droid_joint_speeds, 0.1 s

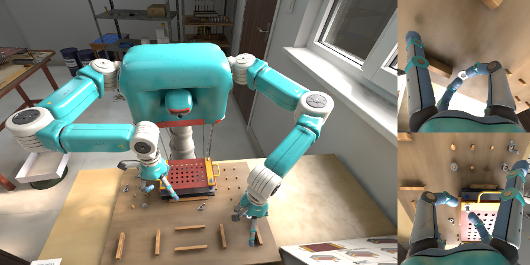R joints 84 41 -73 109 88 -88 -49, 403 -94 118, 0 0 -100, -69 72 0, 29, tips 0 -21 111, 93 0 111, 0 21 111, -91 0 113. L joints 79 48 -85 87 -92 73 -49, 510 210 28, 0 0 -100, -25 -97 0, 14, tips 0 14 111, 88 0 115, 0 -13 111, -89 0 115. Torso joints 379. Base. Camera 767 -1 671, -73 10 -67, 12 99 1

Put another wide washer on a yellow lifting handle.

[-0.33, 0.29, -0.12, -0.09, -0.24, 0.24, -0.62, 0.77, 0.000, 0.000, 0.000, 0.000, 0.000, 0.000, 0.000, 0.000, 0.000, -0.013, 0.000, -0.014, 0.24, 0.21, 0.11, 0.54, 0.12, 0.25, 1.09, 1.00, 0.000, 0.000, 0.000, 0.000, 0.000, 0.000, 0.000, 0.000, 0.000, 0.000, 0.000, 0.000, 0.000, 0.000, 0.000, 0.00]
